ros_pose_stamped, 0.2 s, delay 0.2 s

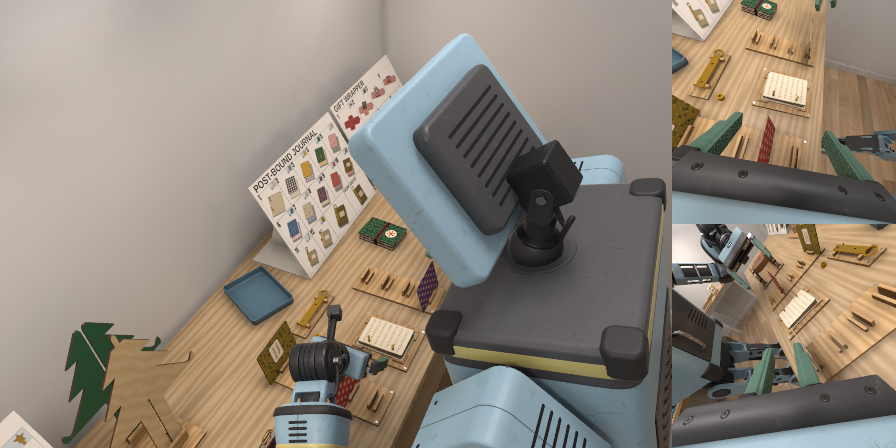R 318 -356 135, 0 88 -48, 81 -28 -51, 27. L 367 -15 130, 0 -70 -72, -100 0 1, 110. Base. Camera 21 598 1056, 40 -66 -64, -89 -46 -7
right_pose: {position: {x: 0.3183, y: -0.3562, z: 0.1355}, orientation: {x: -0.766, y: -0.394, z: -0.234, w: 0.451}}
right_gripper: {position: 0.0271}
left_pose: {position: {x: 0.3665, y: -0.0146, z: 0.1300}, orientation: {x: 0.656, y: -0.653, z: 0.265, w: 0.269}}
left_gripper: {position: 0.1100}
base: {forward: 0.0000, left: 0.0000, turn_left: 0.000}

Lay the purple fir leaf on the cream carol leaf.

right_pose: {position: {x: 0.3378, y: -0.3867, z: 0.1351}, orientation: {x: -0.700, y: -0.585, z: -0.204, w: 0.355}}
left_pose: {position: {x: 0.3665, y: -0.0145, z: 0.1303}, orientation: {x: 0.656, y: -0.653, z: 0.265, w: 0.269}}
base: {forward: 0.0000, left: -0.0001, turn_left: 0.000}
